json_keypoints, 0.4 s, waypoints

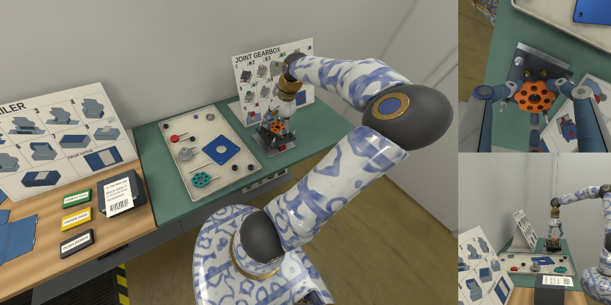R 381 -281 94, 1 0 -100, 99 -12 1, 62, tips 0 -31 146, 25 15 146, -49 28 146. Base. Camera 6 117 613, 54 -27 -80, -45 -89 0
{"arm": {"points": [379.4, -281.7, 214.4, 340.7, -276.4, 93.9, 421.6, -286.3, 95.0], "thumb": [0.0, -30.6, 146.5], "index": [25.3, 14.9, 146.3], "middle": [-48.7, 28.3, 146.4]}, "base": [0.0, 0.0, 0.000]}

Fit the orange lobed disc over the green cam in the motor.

{"arm": {"points": [379.4, -281.6, 207.2, 348.1, -277.3, 86.7, 414.2, -285.4, 87.7], "thumb": [0.0, -25.2, 145.0], "index": [19.3, 9.9, 143.3], "middle": [-40.9, 23.6, 146.3]}}
